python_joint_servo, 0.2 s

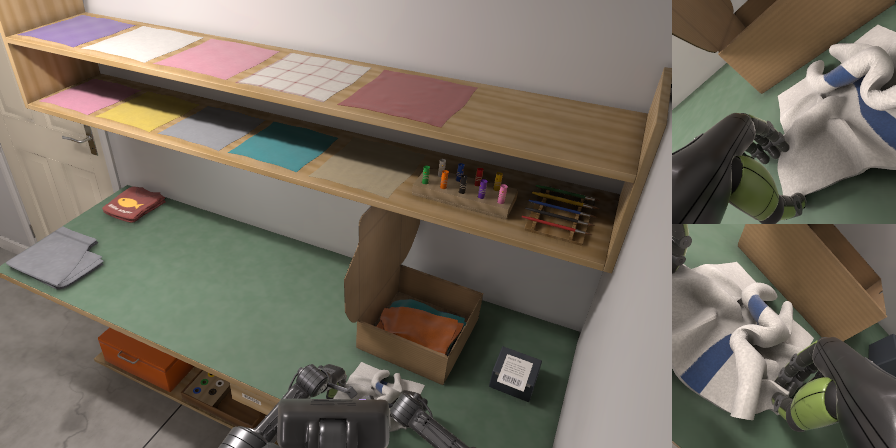R joints 62 6 -84 79 28 -68 65, 531 83 17, 3 0 -100, 96 26 3, 3, tips 16 42 122, 21 60 125, 3 60 125, -13 55 122, -28 57 109. L joints 12 25 -7 108 13 -77 23, 506 289 17, 7 -1 -100, -98 -16 -7, 51, tips 15 -14 124, 21 -80 125, 4 -79 125, -13 -80 122, -28 -82 109. Torso joints 439. Base. Camera -407 -263 1384, 70 42 -58, 52 -85 0
right.servo_j([1.090, 0.108, -1.470, 1.386, 0.489, -1.191, 1.132])
right.gripper.move(0.003)
right.move_thumb(0.016, 0.042, 0.122)
right.move_index(0.021, 0.060, 0.125)
right.move_middle(0.003, 0.060, 0.125)
right.move_ring(-0.013, 0.055, 0.122)
right.move_little(-0.028, 0.057, 0.109)
left.servo_j([0.207, 0.428, -0.121, 1.885, 0.229, -1.340, 0.399])
left.gripper.move(0.051)
left.move_thumb(0.015, -0.014, 0.124)
left.move_index(0.021, -0.080, 0.125)
left.move_middle(0.004, -0.079, 0.125)
left.move_ring(-0.013, -0.080, 0.122)
left.move_little(-0.028, -0.082, 0.109)
torso.move(0.439)
base.move(0.000, 0.000, 0.000)

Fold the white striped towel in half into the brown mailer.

right.servo_j([1.088, 0.108, -1.472, 1.383, 0.491, -1.192, 1.130])
right.gripper.move(0.000)
right.move_thumb(0.017, 0.054, 0.117)
right.move_index(0.020, 0.049, 0.122)
right.move_middle(0.004, 0.055, 0.123)
left.servo_j([0.210, 0.428, -0.122, 1.875, 0.230, -1.337, 0.396])
left.gripper.move(0.030)
left.move_thumb(0.016, -0.033, 0.121)
left.move_index(0.021, -0.071, 0.124)
left.move_middle(0.004, -0.075, 0.124)
left.move_ring(-0.013, -0.075, 0.122)
left.move_little(-0.028, -0.077, 0.109)
